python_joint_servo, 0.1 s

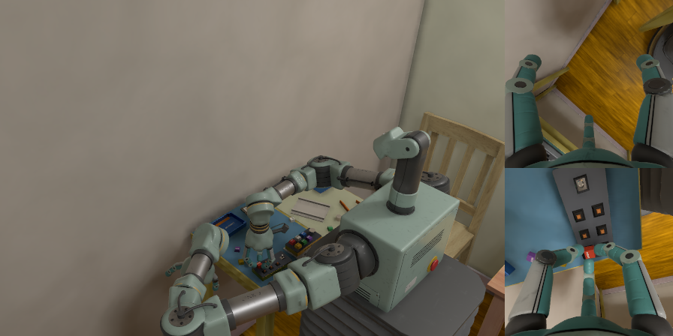R joints 76 -1 -89 93 -142 114 107, 409 93 41, 0 -3 -100, -63 77 -2, 18, tips 0 -17 147, 16 8 146, -14 8 147. L joints 70 73 -74 131 -149 107 -87, 419 369 105, 30 12 -95, -32 -92 -21, 142, tips 0 82 147, 71 -41 147, -71 -41 147. Torso joints 345. Base. Camera -406 955 1211, 58 -59 -56, -70 -72 2
right.servo_j([1.324, -0.014, -1.558, 1.628, -2.477, 1.994, 1.863])
right.gripper.move(0.018)
right.move_thumb(0.000, -0.017, 0.147)
right.move_index(0.016, 0.008, 0.146)
right.move_middle(-0.014, 0.008, 0.147)
left.servo_j([1.216, 1.271, -1.289, 2.291, -2.599, 1.859, -1.513])
left.gripper.move(0.142)
left.move_thumb(0.000, 0.082, 0.147)
left.move_index(0.071, -0.041, 0.147)
left.move_middle(-0.071, -0.041, 0.147)
torso.move(0.345)
base.move(0.000, 0.000, 0.000)

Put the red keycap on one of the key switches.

right.servo_j([1.342, -0.024, -1.549, 1.637, -2.467, 2.011, 1.871])
right.gripper.move(0.026)
right.move_thumb(0.000, -0.021, 0.147)
right.move_index(0.020, 0.010, 0.146)
right.move_middle(-0.019, 0.011, 0.147)
